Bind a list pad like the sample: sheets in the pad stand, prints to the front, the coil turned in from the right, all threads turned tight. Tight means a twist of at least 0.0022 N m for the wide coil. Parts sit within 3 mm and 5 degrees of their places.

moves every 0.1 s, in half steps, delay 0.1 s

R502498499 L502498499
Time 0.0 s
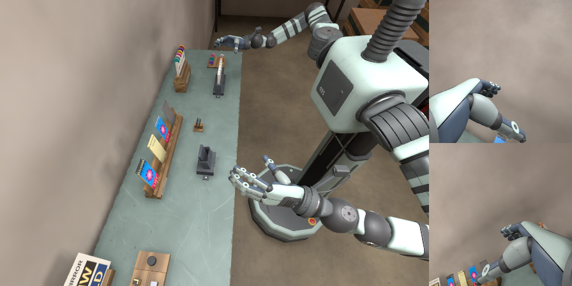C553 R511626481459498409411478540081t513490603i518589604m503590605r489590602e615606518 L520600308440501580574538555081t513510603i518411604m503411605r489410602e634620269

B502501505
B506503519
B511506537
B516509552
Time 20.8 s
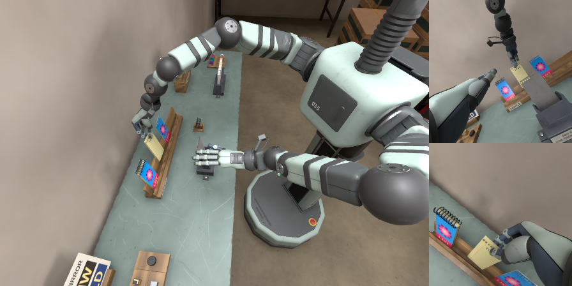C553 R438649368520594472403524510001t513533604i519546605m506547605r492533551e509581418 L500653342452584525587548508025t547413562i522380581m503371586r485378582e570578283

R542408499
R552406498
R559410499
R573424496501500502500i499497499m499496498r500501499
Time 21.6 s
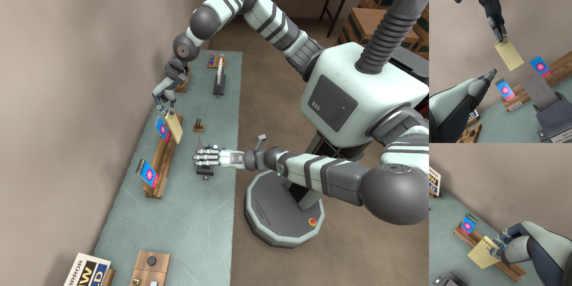C553 R466619367515595472402519510001t513532604i520546605m505546605r492535548e519560431 L501653342452584525587548508025t547413562i522380581m503371586r485378582e570578283

R602506492501500508500e533464513
R581532493502500506500e522476501
R554558495501498504500
R525570497501498502500
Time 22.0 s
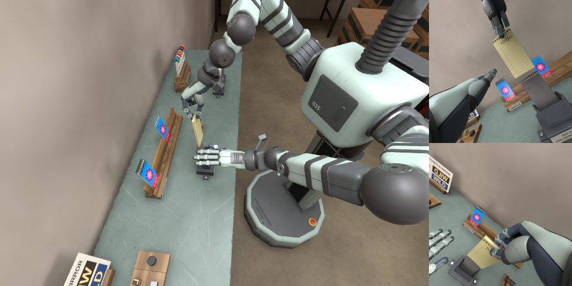C553 R485623365510596473401513510001t513532604i520546605m505546605r492535548e525554435 L501653342451584525587548508025t547413562i522380581m503371586r485378582e570578283

R504568500
R498552501
R501532502
R504514500
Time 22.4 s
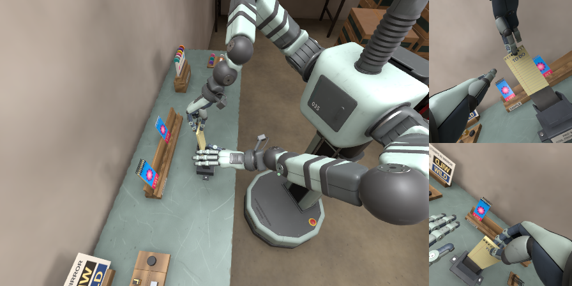C553 R486637365510596473401513510001t513532604i520546605m505546605r492535548e521558433 L500653342452584525587548508025t547413562i522380581m503371586r485378582e570578283

hold
hold
hold
hold
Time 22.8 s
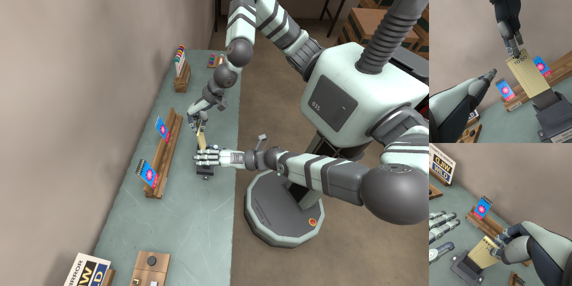C553 R486638365510596473401513510001t513532604i520546605m505546605r492535548e521559433 L501653342452584525587548508025t547413562i522380581m503371586r485378582e570578283

hold
R503498501t501507498r500499500
hold
hold
Rr500499500
